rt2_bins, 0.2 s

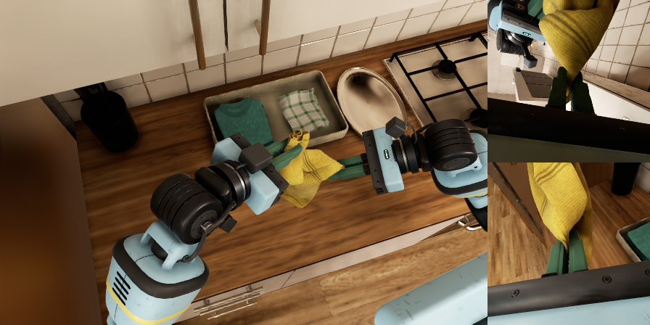R 493 69 1276, 21 87 -45, 97 -23 1, 4. L 507 162 1404, 37 -86 -36, 92 40 -1, 8. Base. Camera 265 317 1944, 40 -13 -91, -29 -96 1

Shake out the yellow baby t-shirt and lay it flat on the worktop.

0 128 122 140 107 133 129 251 128 136 118 123 126 118 243 128 128 128
